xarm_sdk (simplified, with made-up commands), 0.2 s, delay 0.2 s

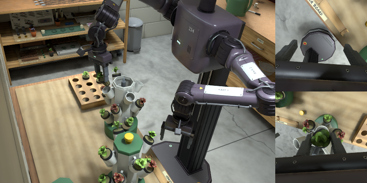R 542 -11 371, -5 18 -98, 30 -93 -19, 43. L 324 305 188, 0 0 -100, 69 -72 0, 110. Base. Camera 926 983 1138, -39 -68 -62, -89 44 8
right.set_servo_cartesian([542.1, -11.2, 371.2, -169.0, -0.3, 18.0])
right.set_gripper_position(332)
left.set_servo_cartesian([324.3, 304.7, 188.3, 179.9, 0.1, 43.9])
left.set_gripper_position(848)
base.move(0.0, 0.0, 0.0)

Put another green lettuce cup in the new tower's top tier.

right.set_servo_cartesian([545.0, -9.5, 367.4, -169.1, -0.3, 18.0])
right.set_gripper_position(297)
left.set_servo_cartesian([324.3, 304.4, 188.4, 179.9, 0.0, 43.9])
base.move(0.0, 0.1, 0.0)
